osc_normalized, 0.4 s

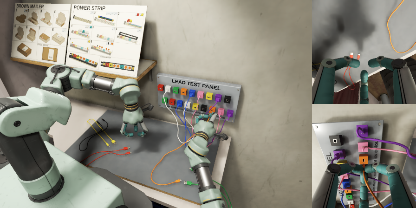R 731 -78 174, 98 18 -1, -10 52 -85, 5, tips 0 -11 133, 9 6 134, -9 6 133. L 476 173 141, 0 0 -100, 10 -100 0, 23, tips 0 19 133, 17 -10 132, -17 -9 132. Base. Camera -53 -350 799, 66 50 -56, 57 -82 -6

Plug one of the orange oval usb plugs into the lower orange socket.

[0.100, 0.014, 0.001, -0.029, 0.006, 0.015, 1.00, 0.000, 0.000, 0.000, 0.000, 0.000, 0.000, 0.000, 0.000, 0.000, 0.000, 0.000, 0.000, 0.000, 0.000, 0.000, 0.68, 0.000, 0.000, 0.000, 0.000, 0.000, 0.000, 0.000, 0.000, 0.000, 0.000, 0.000, 0.000]
